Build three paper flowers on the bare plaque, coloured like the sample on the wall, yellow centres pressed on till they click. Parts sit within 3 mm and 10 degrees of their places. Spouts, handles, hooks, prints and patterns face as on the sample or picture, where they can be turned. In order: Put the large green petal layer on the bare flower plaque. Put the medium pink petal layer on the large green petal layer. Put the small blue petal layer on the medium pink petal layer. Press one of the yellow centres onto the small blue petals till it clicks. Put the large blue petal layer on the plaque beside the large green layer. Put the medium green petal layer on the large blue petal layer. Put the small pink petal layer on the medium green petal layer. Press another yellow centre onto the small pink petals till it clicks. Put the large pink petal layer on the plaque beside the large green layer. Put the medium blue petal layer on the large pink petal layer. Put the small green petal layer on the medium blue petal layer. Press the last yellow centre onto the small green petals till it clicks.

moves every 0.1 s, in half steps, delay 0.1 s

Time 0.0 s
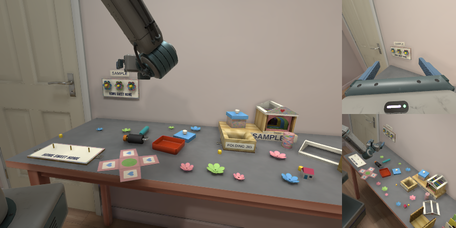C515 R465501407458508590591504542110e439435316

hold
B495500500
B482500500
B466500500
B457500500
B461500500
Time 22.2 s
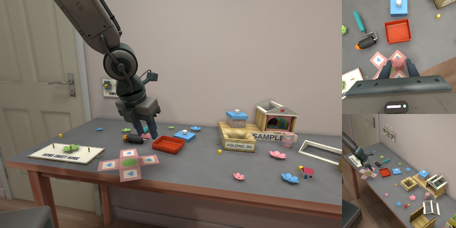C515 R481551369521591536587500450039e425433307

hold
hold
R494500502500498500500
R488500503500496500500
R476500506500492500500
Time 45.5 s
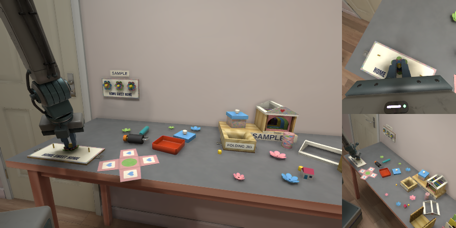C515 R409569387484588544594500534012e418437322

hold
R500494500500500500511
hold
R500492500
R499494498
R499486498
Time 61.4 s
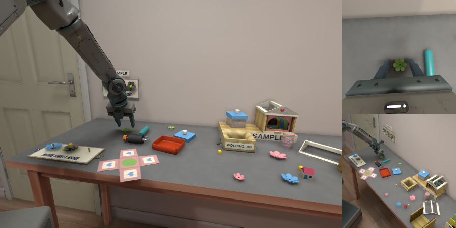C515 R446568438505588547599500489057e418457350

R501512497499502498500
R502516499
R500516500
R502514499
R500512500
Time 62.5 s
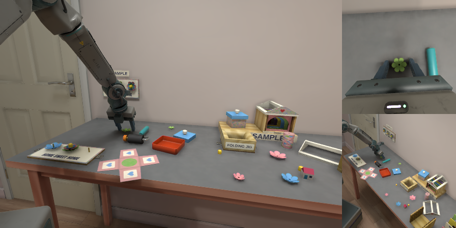C515 R446573438506588547599500488057e419459352

hold
hold
R500500500
R500500500500500500497
R500498500
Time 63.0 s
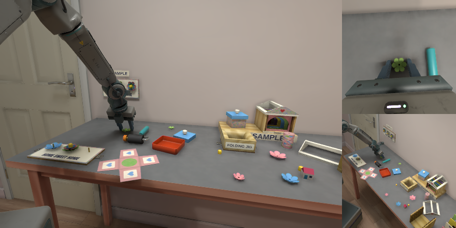C515 R446573438506588547599500488041e419459352

R500496500
R500492500
R500486500
R499478498
R496466495
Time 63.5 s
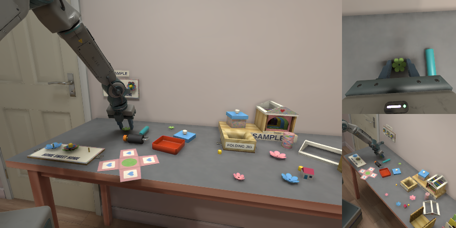C515 R446570438506588547599500488041e418458350

R492454490500498500500
R477446481500494500500
R462444466498492501500
R443448452498490501500
R430460436500486500500
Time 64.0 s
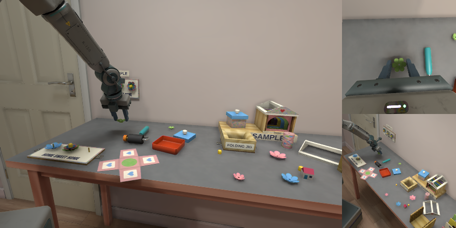C515 R439557431503589546600500493041e412449340

R420472428500484500500
R414484424500482500500
R412492424500480500500
R414498424500478500500
R414502424498478501500
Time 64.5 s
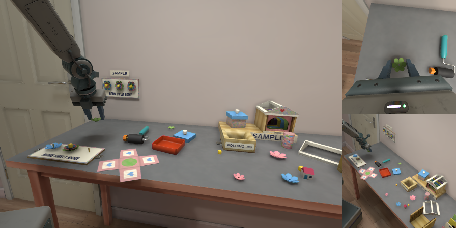C515 R417553412496588547600499509041e409438323

R412506424498478501500
R415512427500478500500
R426516433500478500500
R440522445498480501500
R452528457498484501500
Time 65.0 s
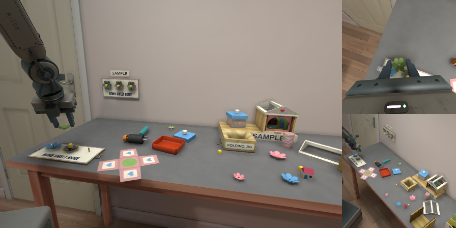C515 R397556394487588545596499528041e410434313

R465532469500488500500
R480530483500492500500
R491524493
R492518497
R497512499
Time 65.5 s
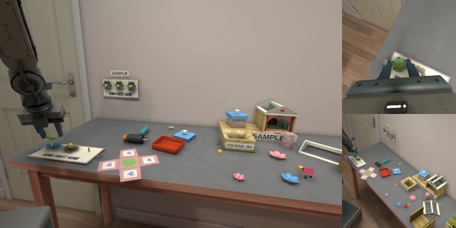C515 R392563390485588544594500534041e419436319

R500508500
hold
R500502500
hold
hold
R499504498e502502506
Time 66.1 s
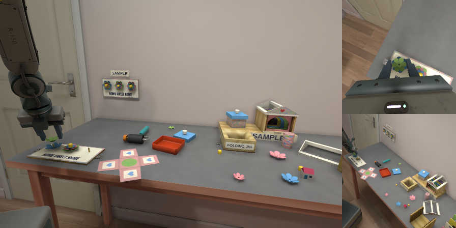C515 R392564390484588544594500534041e421437321

R499508498e508504510
R500510500e512506512
R502510499e511508511
R500510500e509506511
R500512500e510508513
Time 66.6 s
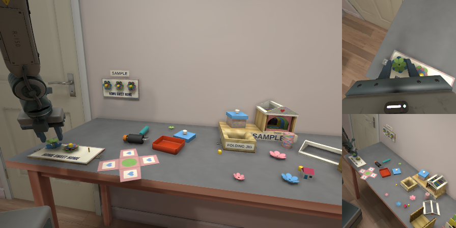C515 R392566389484588544594500534041e423439323

R500510500e510508513
R500510500e509506511
R500510500e509506511
R500510500e509508511
R500508500e508506508
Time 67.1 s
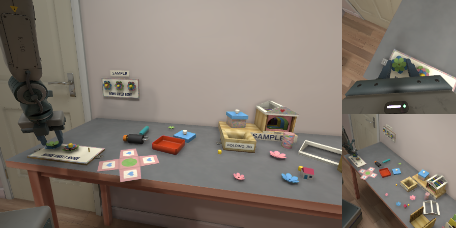C515 R392569389484588544594500534041e426440327

Re505504507
R500502500
hold
hold
hold
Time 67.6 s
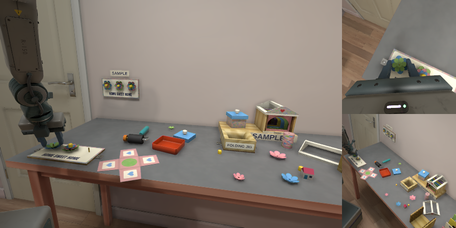C515 R392569389484588544594500534041e426441327

R500500500500500500513
R500498500
R500496500
R500492500
R500486500
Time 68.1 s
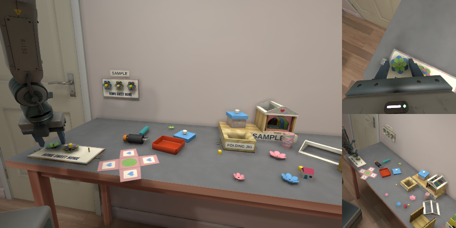C515 R392569389484588544594500534054e426440327

R502478499
R504464498
R512452497500502500500
R529444492498506501500
R555446486497512499500
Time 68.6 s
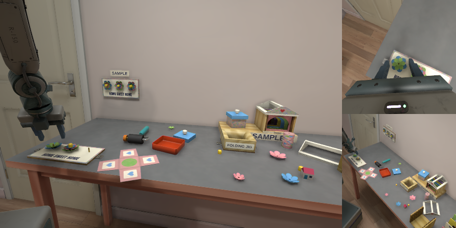C515 R394561389485588544594500533054e416434314

R583456480496520500500
R605470475496526500500
R617484473496528500500
R618492470495528498485
R617496473497530497500
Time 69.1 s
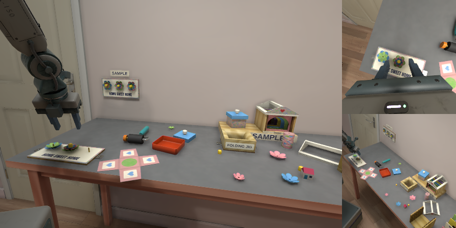C515 R417551383493590543599501514054e415431301

R617500473497530499500
R617502473497530499500
R617502473497530499500
R615502473497530499500
R616502471500530500500
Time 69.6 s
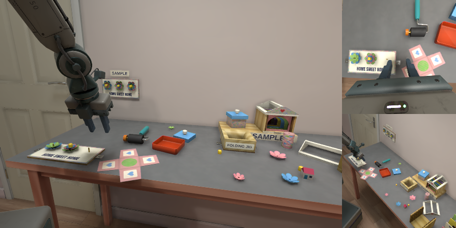C515 R447551376505591541599500488039e420431300

R615502473500530500500
R615500473499528498500
R615500473501526497500
R614500472502526499500
R614500472502526499500e540512522
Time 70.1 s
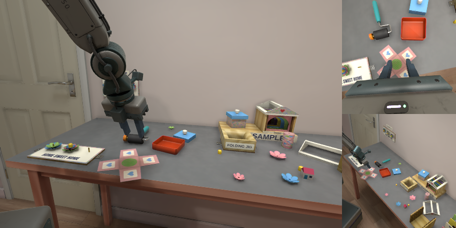C515 R476551369515591539593500464039e426432305

R615500473502524499500
R616500471503522497500
R614500472503520497500
R612500472503518497500
R613500474503518497500
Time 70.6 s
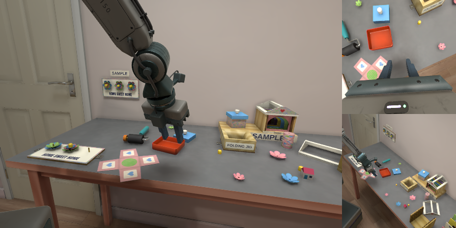C515 R506551362524590537584500446039e438436312

R613504474503518497500
R612508472503516497500
R612518472502514499500
R607528475502512499500
R589540480500510500500
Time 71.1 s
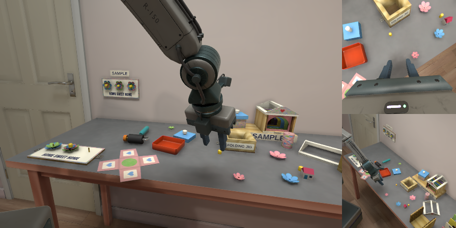C515 R535554355530589535576500435039e454445319

R567546485499508498500
R542548491
R521544493
R507532497
R502520499
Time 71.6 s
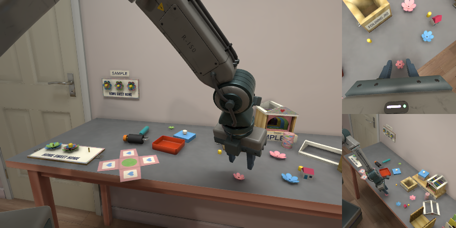C515 R548566352532589534573500431039e465453322

R498512501
R500508500
hold
R500500500
hold
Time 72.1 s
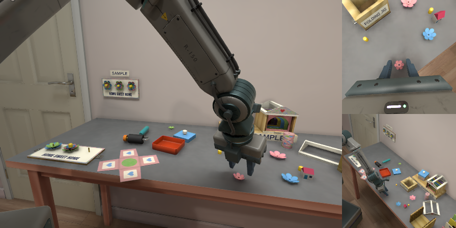C515 R548568352532589534573500431039e466454322

hold
R497506499
R496512500502498499500
R497514499
R500514500
R500514500
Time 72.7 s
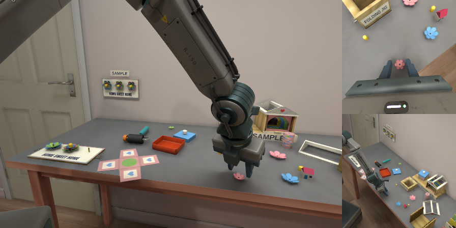C515 R547570351532588535573500432039e468455321

R500512500
R500508500
R500506500
hold
hold
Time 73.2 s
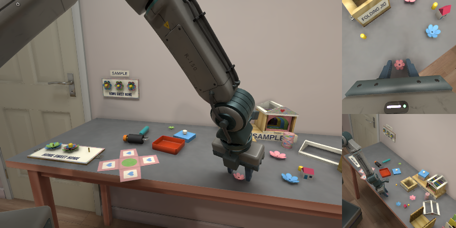C515 R547573352532588535573500432039e469456321

hold
R500498500500500500497
hold
R500500500500500500497
hold
R500500500500500500497
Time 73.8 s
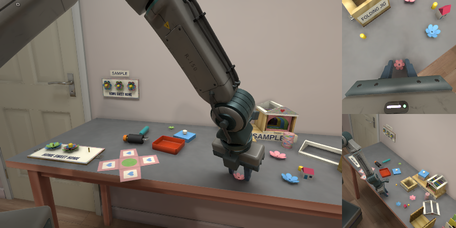C515 R547573352532588535573500432033e469456321

hold
R500500500500500500497
R500500500
hold
R500498500
R500496500
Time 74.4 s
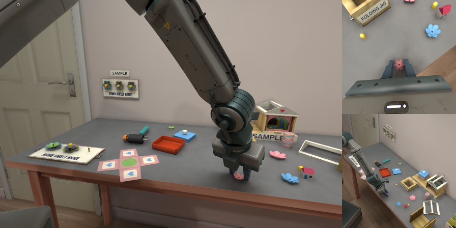C515 R547573352532588535573500432029e469456321

R500492500
R500488500
R498482501
R497474499
R492460501500498500500
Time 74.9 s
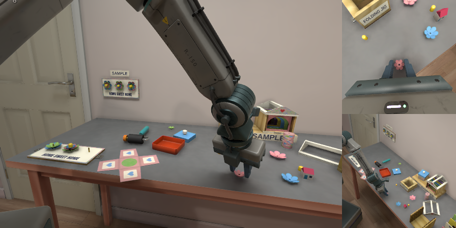C515 R547569352532588535573500432029e467454321

R484448503500496500500
R464440508500492500500
R443440513500490500500
R420448521498484501500
R405462522498480501500
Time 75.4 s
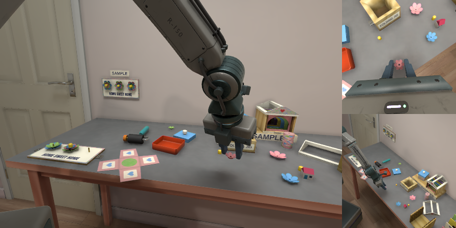C515 R536555354529588537579500438029e454444318

R396476526499478503500
R393486525497476503500
R392494526497474503500
R392498526496474502500
R392500526496472502500
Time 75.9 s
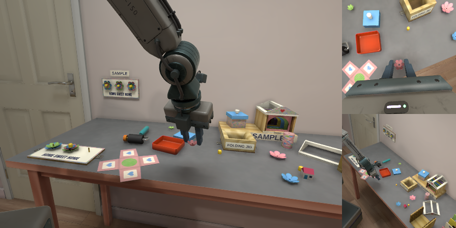C515 R509551361520589540590500456029e440436311

R390500527496470502500
R390500527496470502500
R392500526498470501500
R392500526498468501500
R392500526499466503500
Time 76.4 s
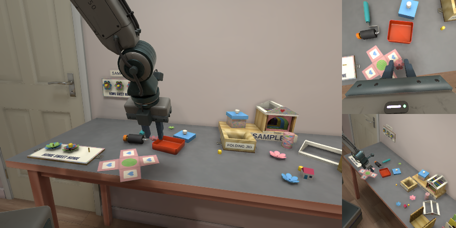C515 R480551368508590542598499482029e430433305

R390500527499464503500
R392500526498464501500
R390500527500462500500
R392498526500462500500
R393500525501462502500
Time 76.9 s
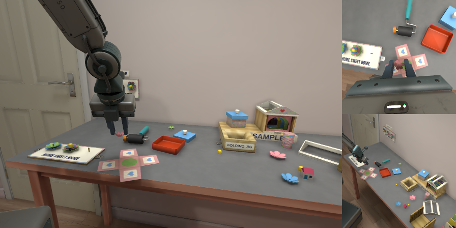C515 R452551374494591541599500514029e424431301

R393500525501462502500
R393500525501462502500
R393498525503462501500
R394500527503462501500
R394502527503464501500
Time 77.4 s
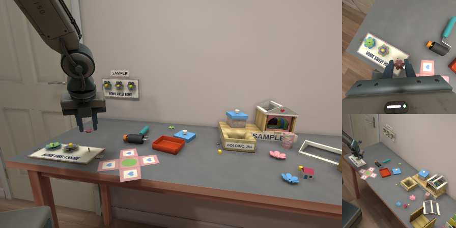C515 R425551381480590538589500546029e420431303

R393506525503464503500
R393510525503464503500
R402516524503466503500
R412522522503472503500e500514546
R431528516502478504500
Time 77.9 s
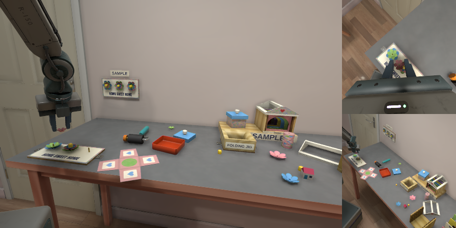C515 R399555387468589533571500571029e417434312

R452532514502484504500
R469532509501490502500
R484528504
R494522502
R498516501
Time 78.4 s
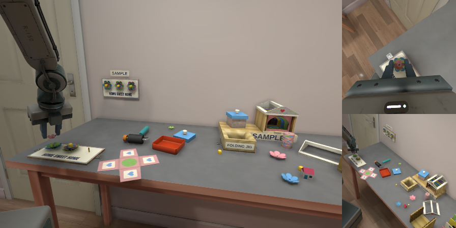C515 R391562389464588530565500576029e418437322

R500510500
R502506499
hold
R500502500
hold
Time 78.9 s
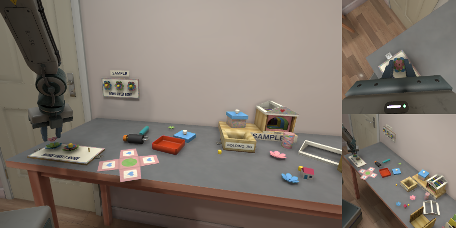C515 R391564389464588530565500576029e419438323

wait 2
R499504498
R499508498
R499510498
R500510500
R500510500
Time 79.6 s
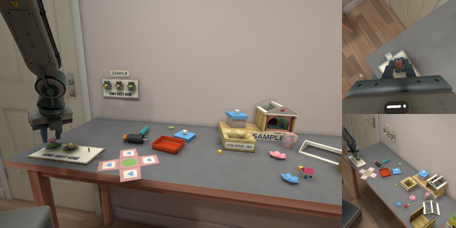C515 R391566389464588530565500576029e420439325

R500508500
R502508499
R502508499
R500508500
hold
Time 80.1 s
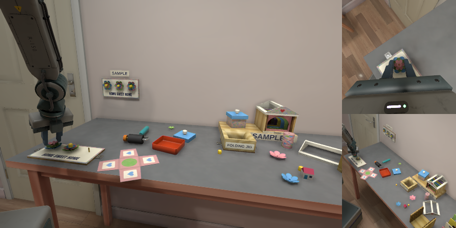C515 R391568389465588530565500576029e421440327

R500502500
hold
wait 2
R500500500500498500510
R500498500
R500496500
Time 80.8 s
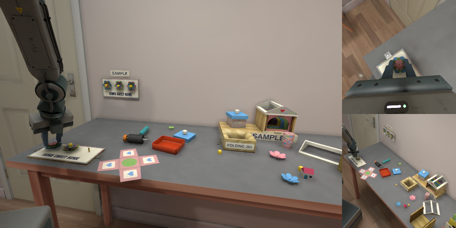C515 R391568389464588530564500576039e422440327

R500492500
R499486498
R499478498
R504464498500502500500
R513452501500504500500
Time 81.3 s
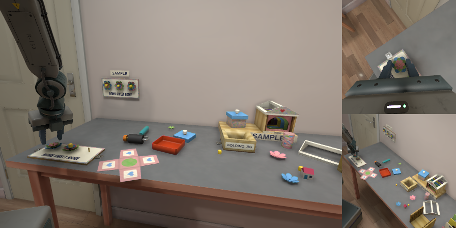C515 R391564389464588530564500577039e419438322

R537448500500510500500
R563452500499518498500
R591462499499528498500
R608472500499534498500
R618484498498536501500
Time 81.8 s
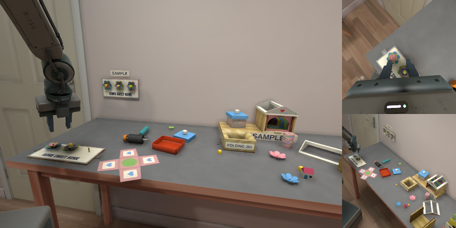C515 R406553389470589535576500565039e419433310

R621492499498536501491
R621496499499536498500
R622498501499536498500
R622500501500536500500
R622502501500536500500
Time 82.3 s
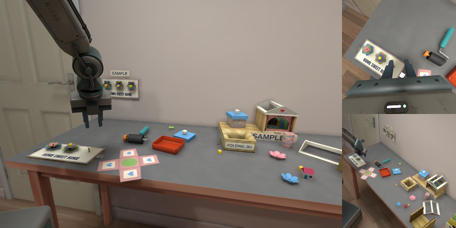C515 R437551389482589542592500538030e424433310

R621502499502534499500
R621500499502534499500
R621500499502532499500
R622498501504532498500
R621500499504530500500
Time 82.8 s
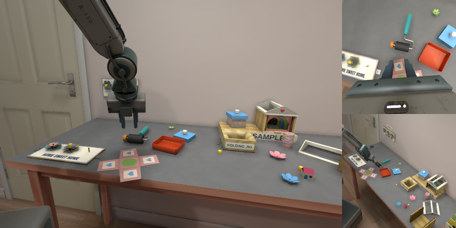C515 R468551388495588546600500509030e432436315

R621500499504528500500
R621500499504528498500e544522523
R621500499502526499500e544524523
R621500499502524499500e546528526
R620500502502524499500
